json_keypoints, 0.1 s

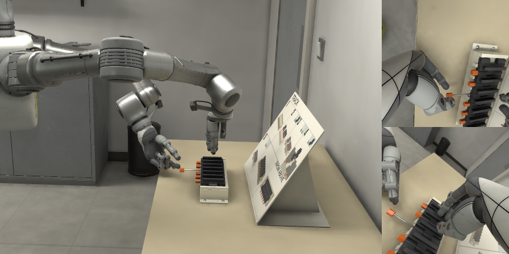R 614 -382 108, 0 0 -100, 36 93 0, 11, tips 16 37 134, 26 64 135, 7 64 136, -11 44 71. L 514 -332 58, 41 -87 -26, -10 -33 94, 9, tips 16 -33 134, 17 -68 135, 7 -48 77, -11 -44 70. Base. Camera -52 -1755 645, 38 88 -30, 92 -39 2
{"right": {"points": [614.7, -382.6, 228.2, 608.9, -396.4, 108.1, 619.9, -367.9, 108.2], "thumb": [16.3, 37.0, 134.0], "index": [25.9, 63.9, 135.4], "middle": [6.8, 63.6, 135.6], "ring": [-10.8, 44.0, 70.8]}, "left": {"points": [465.3, -226.8, 89.3, 512.8, -336.4, 71.4, 515.7, -327.1, 44.5], "thumb": [15.7, -33.0, 134.1], "index": [17.0, -67.7, 135.1], "middle": [7.0, -47.9, 76.8], "ring": [-10.7, -43.8, 70.1]}, "base": [0.0, 0.0, 0.000]}

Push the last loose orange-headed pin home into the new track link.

{"right": {"points": [614.8, -382.8, 228.0, 609.1, -396.4, 107.9, 620.0, -368.2, 108.0], "thumb": [15.8, 36.6, 134.0], "index": [25.9, 63.3, 135.4], "middle": [6.8, 63.7, 135.6], "ring": [-10.8, 44.0, 70.9]}, "left": {"points": [451.4, -236.7, 90.9, 498.9, -346.2, 72.5, 501.6, -337.0, 46.1], "thumb": [15.7, -33.1, 133.4], "index": [17.5, -67.3, 135.2], "middle": [7.0, -47.8, 78.7], "ring": [-10.7, -43.8, 71.3]}}
